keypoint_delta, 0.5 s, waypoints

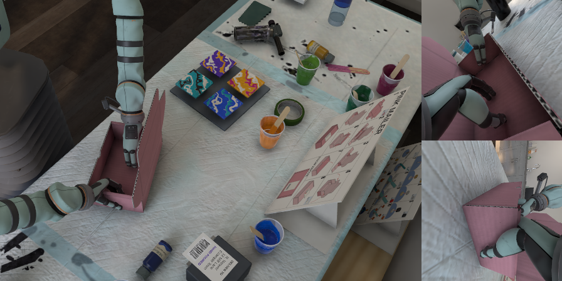R -196 1062 525, 62 77 -12, 17 1 98, 4, tips 11 25 107, 18 42 100, 5 42 100. L -180 1073 679, 0 100 -1, -7 1 100, 39, tips 12 -14 104, 18 -66 106, 3 -66 105. Base. Camera 1089, 4 82 57, 100 -5 0

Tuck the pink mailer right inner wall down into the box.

R496512498507493496509493508t500497500i501504501m500504500 L500501499500500505501500496t501503501 B500500500
